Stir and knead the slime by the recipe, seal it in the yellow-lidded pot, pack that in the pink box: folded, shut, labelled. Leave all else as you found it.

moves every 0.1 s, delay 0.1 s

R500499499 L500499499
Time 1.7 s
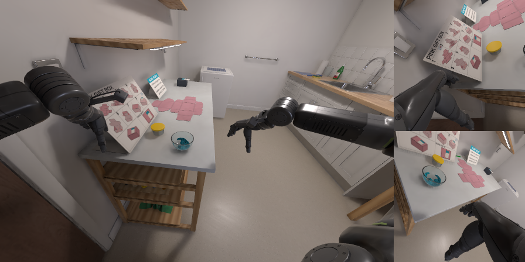C536 R550592359500600500452500588096t515488623i521606624m504606625r487607622l472604602e617534282 L423578335500600500548500412096t515512623i521394624m504394625r487393622l472396602e391544248 E471527

B500498501
B500492504
B501483508
B501474512
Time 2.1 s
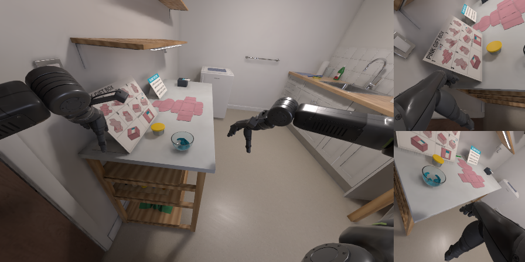C535 R550592359500600500452500588096t515488623i521606624m504606625r487607622l472604602e618535282 L424578335500600500548500412096t515512623i521394624m504394625r487393622l472396602e392544249 E471527

R502500500 B502467515
B502459519
B503453522
B503447525
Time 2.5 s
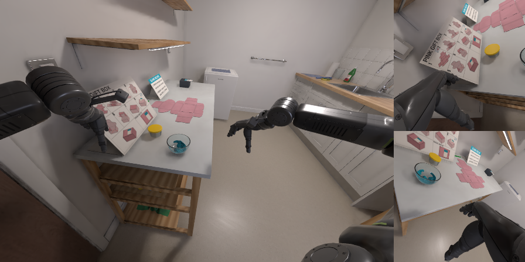C535 R550592359500600500452500588096t515488623i521606624m504606625r487607622l472604602e618535283 L424578335500600500548500412096t515512623i521394624m504394625r487393622l472396602e392544249 E471527

R501499500 B504444526
B504439528
B504437529
B504435530
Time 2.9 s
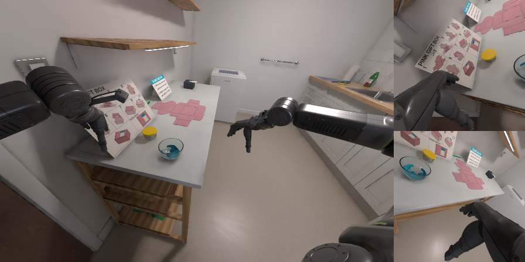C535 R550592359500600500452500588096t515488623i521606624m504606625r487607622l472604602e618535283 L424578335500600500548500412096t515512623i521394624m504394625r487393622l472396602e392544249 E471527

B504437530
B504438529
B504440528
L498499498 B504443526
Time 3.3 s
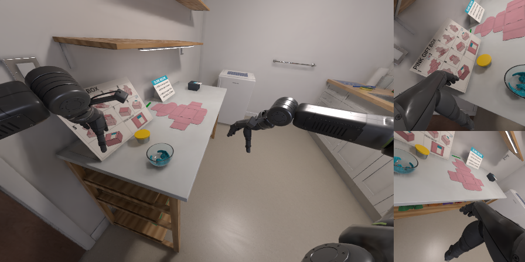C535 R550592359500600500452500588096t515488623i521606624m504606625r487607622l472604602e617535283 L423578335500600500548500412096t515512623i521394624m504394625r487393622l472396602e391544248 E471527

B503448524
B503454521
B502460519
B502468515
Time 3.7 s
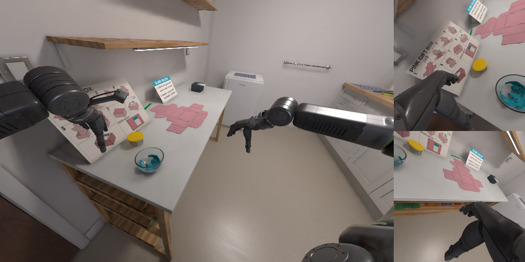C536 R549592358500600500452500588096t515488623i521606624m504606625r487607622l472604602e617534282 L423578335500600500548500412096t515512623i521394624m504394625r487393622l472396602e390544247 E471527

B501476511
B501484508
B500492504
B501495504
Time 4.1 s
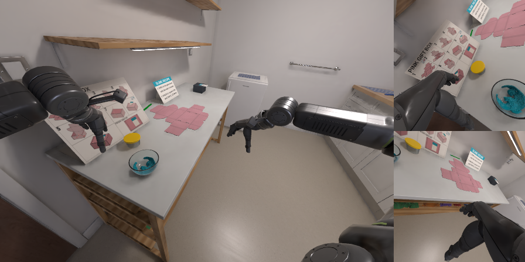C536 R549592358500600500452500588096t515488623i521606624m504606625r487607622l472604602e617534282 L423578335500600500548500412096t515512623i521394624m504394625r487393622l472396602e390544247 E471527

B503490510
B506481521
B509471530
B512462538
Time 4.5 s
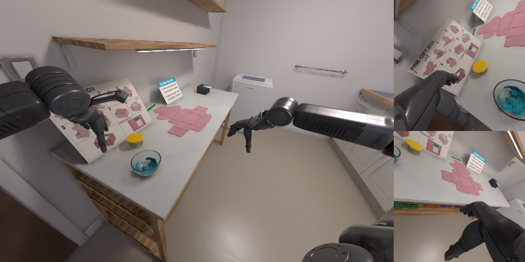C535 R550592359500600500452500588096t515488623i521606624m504606625r487607622l472604602e618535284 L424578335500600500548500412096t515512623i521394624m504394625r487393622l472396602e392544249 E471527

B514455545
B516450551
B518445556
B520441561
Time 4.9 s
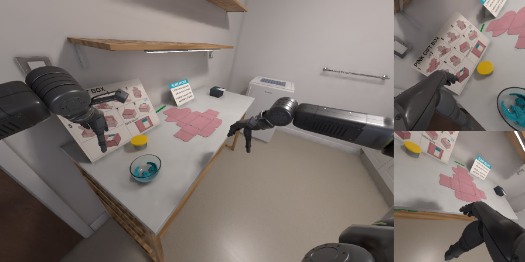C535 R550592359500600500452500588096t515488623i521606624m504606625r487607622l472604602e618535283 L423578335500600500548500412096t515512623i521394624m504394625r487393622l472396602e392544249 E471527

B521439563
B521439563
B521438564
B521441562
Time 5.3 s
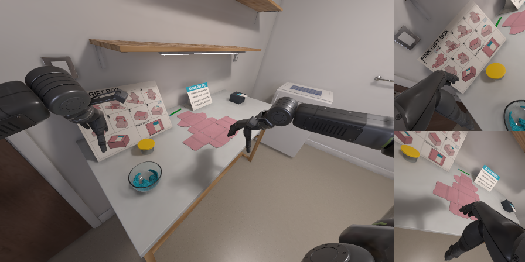C535 R550592359500600500452500588096t515488623i521606624m504606625r487607622l472604602e617535283 L423578335500600500548500412096t515512623i521394624m504394625r487393622l472396602e391544248 E471527

B519444557
B517449552
B514455547
B512463539
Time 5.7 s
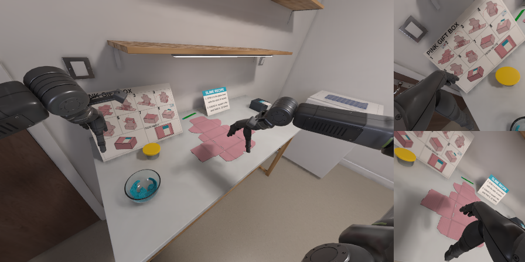C536 R549592358500600499452500588096t515488623i521606624m504606625r487607622l472604602e617534282 L423578335500600500548500412096t515512623i521394624m504394625r487393622l472396602e390544247 E471527

B509471530
B506479521
B503488512
hold
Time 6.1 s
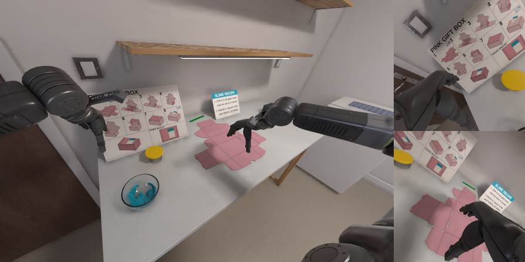C536 R549592358500600500452500588096t515488623i521606624m504606625r487607622l472604602e617534282 L423578334500600500548500412096t515512623i521394624m504394625r487393622l472396602e390544247 E471527

hold
hold
hold
hold
